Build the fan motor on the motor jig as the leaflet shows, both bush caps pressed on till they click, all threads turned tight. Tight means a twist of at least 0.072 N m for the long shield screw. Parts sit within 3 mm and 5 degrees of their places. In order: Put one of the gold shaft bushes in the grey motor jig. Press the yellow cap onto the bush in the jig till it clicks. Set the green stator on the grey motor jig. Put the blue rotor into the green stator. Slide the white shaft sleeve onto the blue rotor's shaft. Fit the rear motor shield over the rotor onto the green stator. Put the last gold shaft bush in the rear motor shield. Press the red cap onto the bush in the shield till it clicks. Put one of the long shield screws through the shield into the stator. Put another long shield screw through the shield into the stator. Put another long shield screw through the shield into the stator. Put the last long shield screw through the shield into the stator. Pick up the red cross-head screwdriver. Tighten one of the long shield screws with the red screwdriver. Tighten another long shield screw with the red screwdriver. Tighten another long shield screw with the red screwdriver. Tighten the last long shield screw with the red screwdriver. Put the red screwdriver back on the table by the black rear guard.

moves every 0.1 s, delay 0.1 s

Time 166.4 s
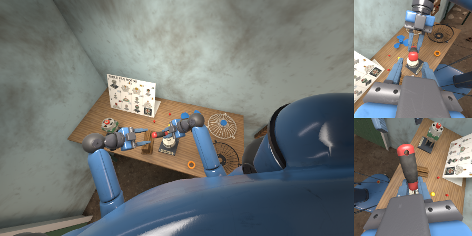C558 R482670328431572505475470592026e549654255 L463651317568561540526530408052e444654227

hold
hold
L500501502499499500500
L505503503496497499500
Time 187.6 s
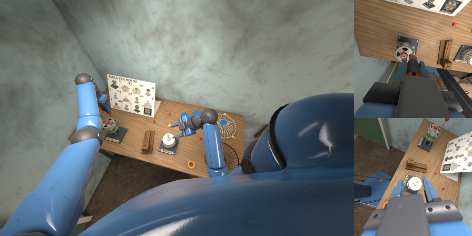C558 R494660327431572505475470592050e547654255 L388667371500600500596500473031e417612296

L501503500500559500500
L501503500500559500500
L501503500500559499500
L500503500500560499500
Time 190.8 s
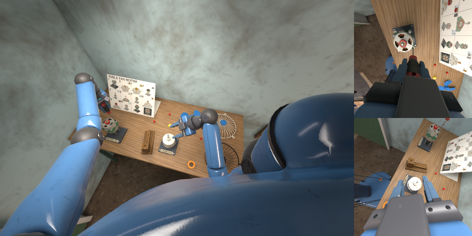C558 R494660327431572505475470592050e547654254 L389666370500600500551500586031e417613296

L500499500500442500500
L500499500500442500500
L500499500500442500500
L500500499499442500500
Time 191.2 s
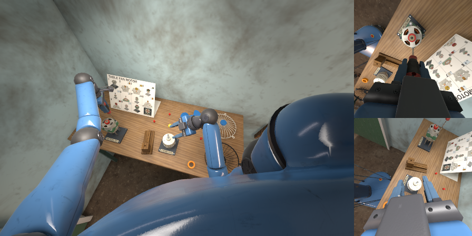C558 R494660327431572505475470592050e547654255 L389666371501600500465500594031e417613296

L500500499500447500500
L500503500500467500500
L500505500500492500500
L500504500500523500500
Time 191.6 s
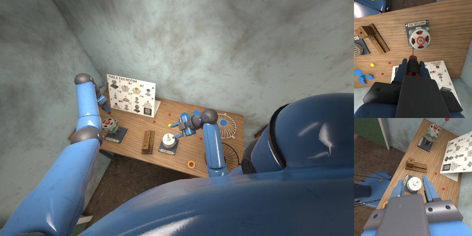C558 R494660327431572505475470592050e547654255 L388667371500600500417500556031e417613296

L500504500500548500500
L500503500500557500500
L500503500500559500500
L500503500500560500500
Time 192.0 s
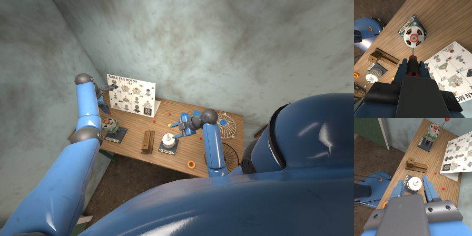C558 R494660327431572505475470592050e547654255 L388667371500600500472500596031e417612296

L500503500500559500500
L500503500500559500500
L500503500500559500500
L500503501500559500500
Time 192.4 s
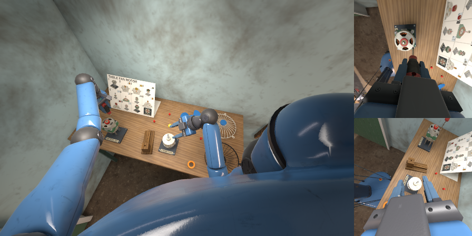C558 R494660327431572505475470592050e547654255 L388667371500600500557500582031e417612297

L500503501500559500500
L500503500501560500500
L500503500501560499500
L500503501500559500500
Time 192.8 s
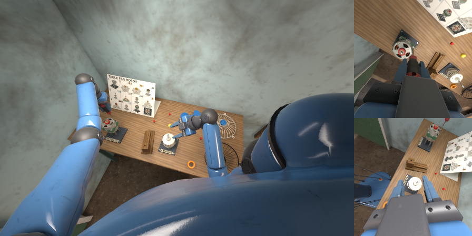C558 R494660327431572505475470592050e547654255 L388667371500600500599500517031e417612297

L501503501500559500500
L501503500501559500500
L501504500501559499500
L500504500500559499500
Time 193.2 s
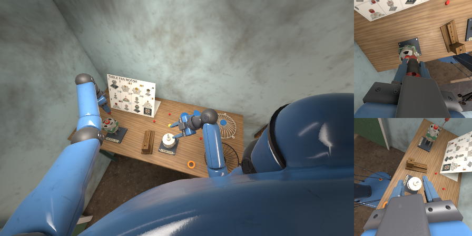C558 R494660327431572505475470592050e547654255 L388667371500600500568500426031e417612296

L500504500500560499500
L501504500500560499500
L501504500500560500500
L501504500500559499500
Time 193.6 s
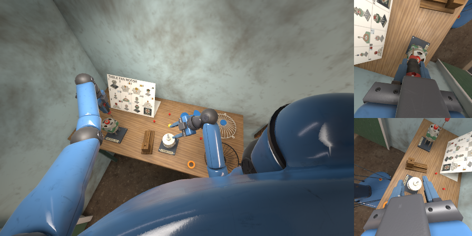C558 R494660327431572505475470592050e547654255 L388667371500600500495500400031e417612297

L500504500500555499500
L500504500501534499500
L500504500501512499500
L501504500
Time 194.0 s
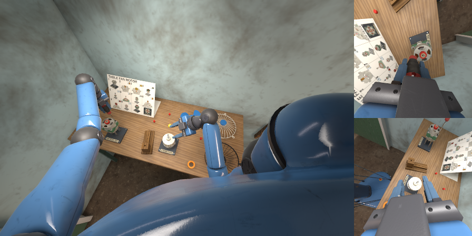C558 R494660327431572505475470592050e547654255 L388667371500600500429500430031e417612297

L501504500500501500500
hold
hold
L500500500500498499500
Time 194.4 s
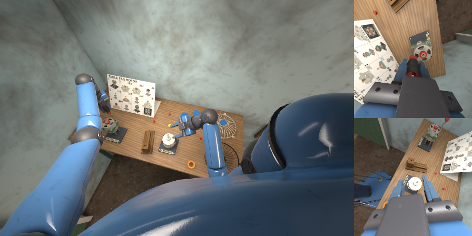C558 R494660327431572505475470592050e547654255 L388667371500600500428500430031e417613296

L500497500500492499500
L501497500500473499500
L501497500500453500500
L501498499500444500500
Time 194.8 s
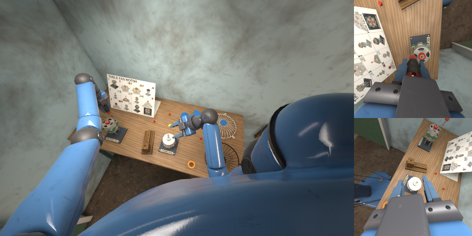C558 R494660327431573505475470592050e548654254 L389667370500600500453500412031e418613296

L501499499500443500500
L500500500500443500500
L500500501500442500500
L500499500500442500500
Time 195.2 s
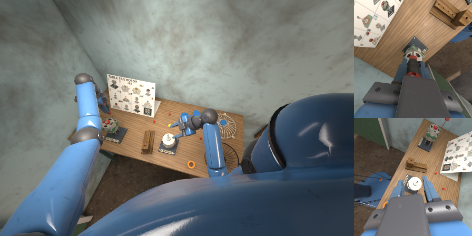C558 R494660327431572505475470592050e547654255 L388666371500600500538500407031e417613296

L500499500500443500500
L500500500500443499500
L500499500500442499500
L500499500500442500500
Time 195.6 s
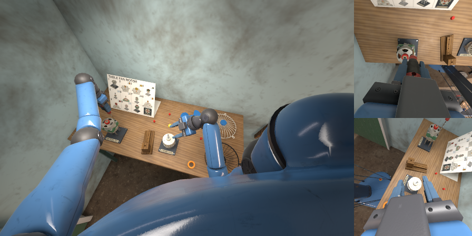C558 R494660327431572505475470592050e547654255 L389666371501600500596500471031e417613296

L500499500499442500500
L500500500499442500500
L500499500500442500500
L500499499500442500500
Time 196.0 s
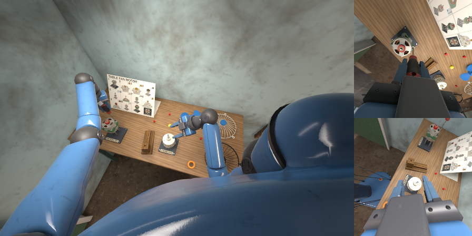C558 R494660327431572505475470592050e547654255 L388666371500600500589500546031e417612296

L500500499500443500500
L500500500500443500500
L500499500500442500500
L500499500500442500500
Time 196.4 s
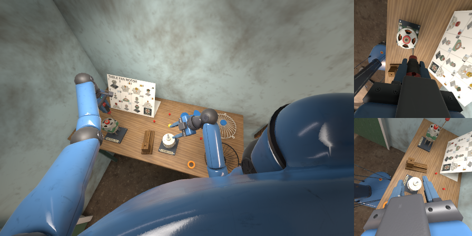C558 R494660327431572505475470592050e547654255 L388666371500600500509500600031e417612296

L500500499500442500500
L500500499500442500500
L500499499500446500500
L500502500500467500500
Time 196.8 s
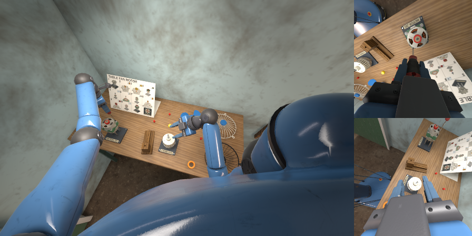C558 R494660327431572505475470592050e547654254 L388667370500600500429500570031e417612296

L500505500500493500500
L500505500500523500500
L500505500500547500500
L500504500500557500500
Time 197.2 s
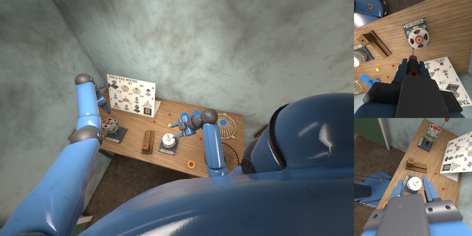C558 R494660328431572505475470592050e547654255 L388667371500600500433500575031e417612297

L500504500500559500500
L500504500500560500500
L500504500500560500500
L500504501500559500500
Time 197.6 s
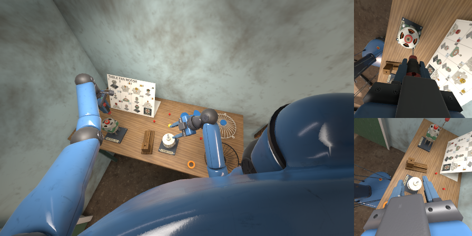C558 R494660327431572505475470592050e547654255 L388667371500600500517500599031e417612297

L500504501500559500500
L500504500501560500500
L500504500501559500500
L500504501500559500500
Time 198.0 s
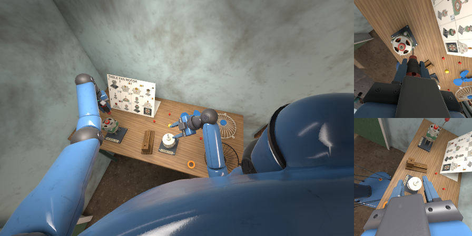C558 R494660327431572505475470592050e547654255 L388667371500600500587500549031e417612297

L501504501500559500500
L501504500501559500500
L500504500501559499500
L500504501500560499500
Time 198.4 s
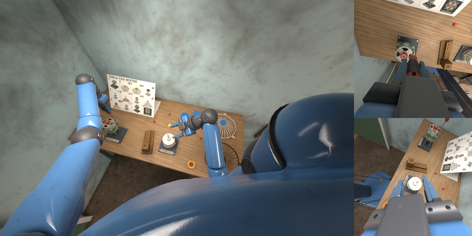C558 R494660327431572505475470592050e547654255 L388667371500600500593500463031e417613296

L501504500500560500500
L501504500501560500500
L501504500500559499500
L500504500500559499500
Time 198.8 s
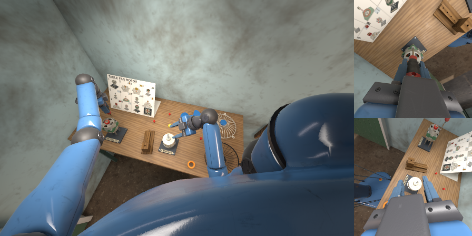C558 R494660327431572505475470592050e547654255 L388667371500600500539500408031e417613296

L500504500500559499500
L501504500500559499500
L501504500500556500500
L501504500500535499500
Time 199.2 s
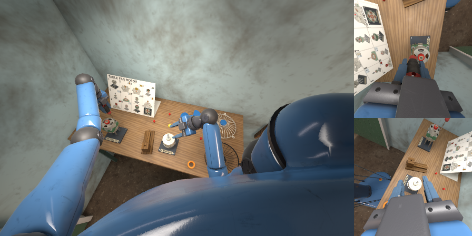C558 R494660327431572505475470592050e547654255 L388667371500600500444500417031e417612297

L500504500500512499500
hold
hold
L501501500500499500500
L501498500500493500500
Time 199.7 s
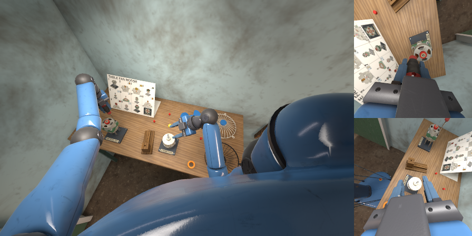C558 R494660327431572505475470592050e547654255 L388667371500600500429500430031e417612297

L500497500500473499500
L500497500500453499500
L501498499500444500500
L501499499500443500500
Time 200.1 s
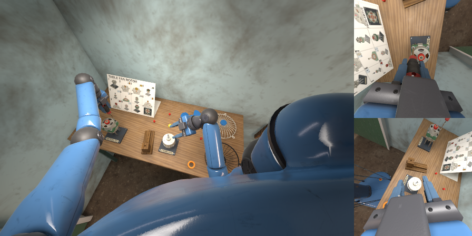C558 R494660327431573505475470592050e548654254 L388667370501600500462500408031e417612296

L501499500500442500500
L500499500500442500500
L500500500500442500500
L500500500500443500500
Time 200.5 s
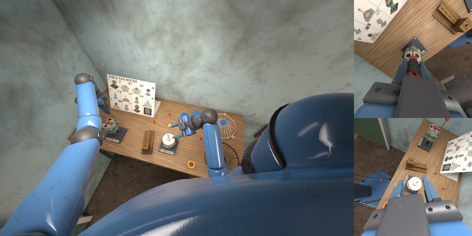C558 R494660327431572505475470592050e547654255 L389666371500600500548500412031e417613296

L500499500499443500500
L500499500500442500500
L500499500500442500500
L500500500500442500500
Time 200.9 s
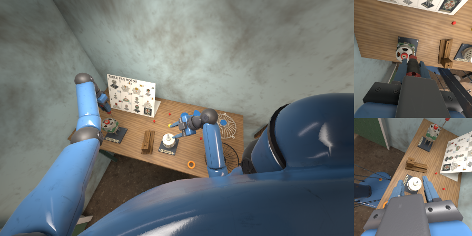C558 R494660327431572505475470592050e547654255 L388666371500600500596500470031e417612296

L500499500500442500500
L500500499500442500500
L500500500500442500500
L500499500500443500500
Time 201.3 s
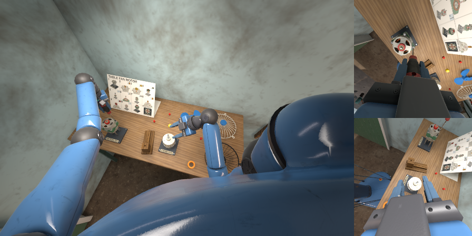C558 R494660327431572505475470592050e547654255 L388667371500600500583500556031e417612296

L500499500500442500500
L500500499500442500500
L500499499500442500500
L500499500500442500500
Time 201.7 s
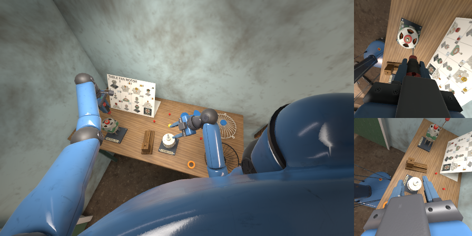C558 R494660327431572505475470592050e547654255 L388667371500600500498500600031e417612296

L500499500500442500500
L500500500500447500500
L500503499500467500500
L500505499500492500500
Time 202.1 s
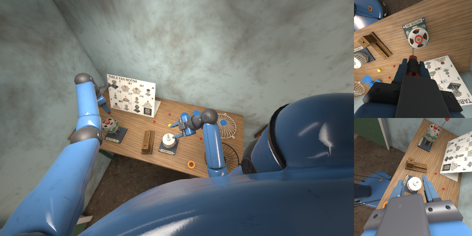C558 R494660327431572505475470592050e547654255 L388667371500600500423500563031e417612296

L501505500500523500500
L500504500500547500500
L500504500500556500500
L500504500500558500500
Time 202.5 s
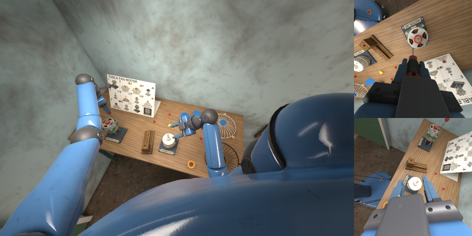C558 R494660328431572505475470592050e547654255 L388667371500600500433500575031e417612297

L500504500500558500500
L500504500500558500500
L500504500500559500500
L500504500500559500500
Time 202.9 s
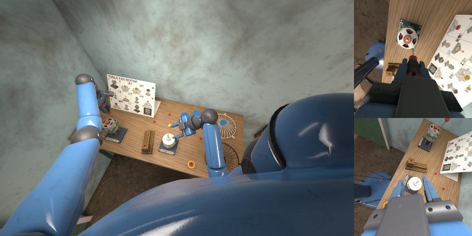C558 R494660327431572505475470592050e547654255 L388667371500600500525500597031e417612297

L500504500500559500500
L500504500500558500500
L500504500500558500500
L500504500500559500500
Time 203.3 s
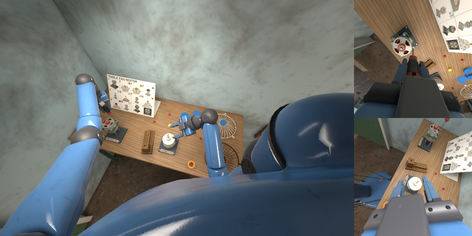C558 R494660327431572505475470592050e547654255 L388667371500600500585500552031e417612297

L500504500500560500500
L500504500500556499500
L500504500500536499500
hold
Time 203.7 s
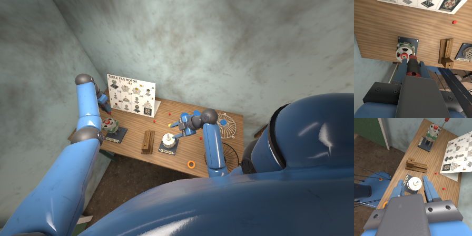C558 R494660327431572505475470592050e547654255 L388667371500600500592500461031e417612297

hold
hold
L501503500500500500500
L501501500500496500500
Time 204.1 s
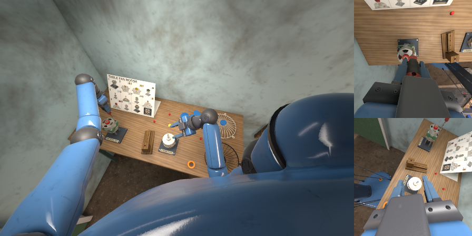C558 R494660327431572505475470592050e547654255 L388667371500600500588500452031e417612297

L500498500
L501495499500495499500
L502494497500477500500
L503496494500458500500
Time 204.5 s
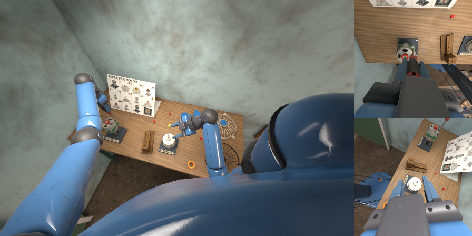C558 R494660327431573505475470592050e548654254 L389667370501600500591499458031e417613296

L506497490500449500500
L506497486500448500500
L503497482500448500500
L500498479500447500500
